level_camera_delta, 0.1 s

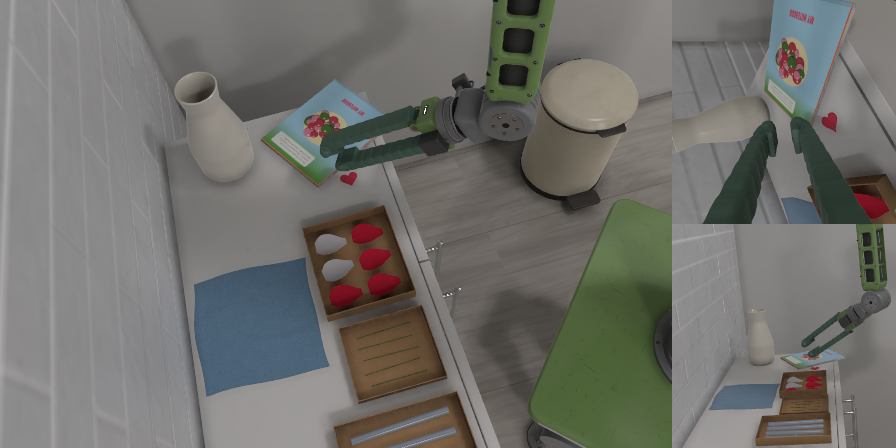R -76 824 609, -79 57 22, 55 82 -15, 20. Camera 907, -9 87 49, 99 10 0

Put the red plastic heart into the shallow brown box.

R500505500500500500500
